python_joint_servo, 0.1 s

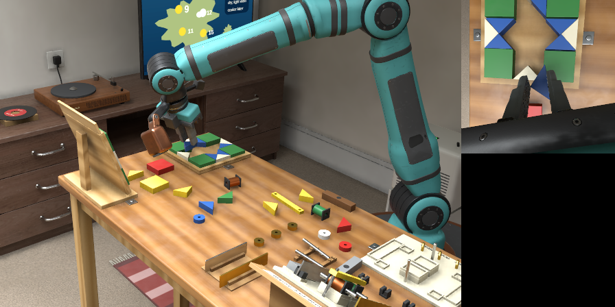R joints 26 15 96 -17 85 -44, 632 -357 80, -37 -15 -92, -37 93 0, 25. Base. Camera 1343 897 702, -51 -75 -42, -83 55 3
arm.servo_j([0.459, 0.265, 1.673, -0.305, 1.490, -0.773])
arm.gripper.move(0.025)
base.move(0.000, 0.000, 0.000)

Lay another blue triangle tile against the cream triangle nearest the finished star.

arm.servo_j([0.511, 0.269, 1.697, -0.260, 1.503, -0.638])
arm.gripper.move(0.015)
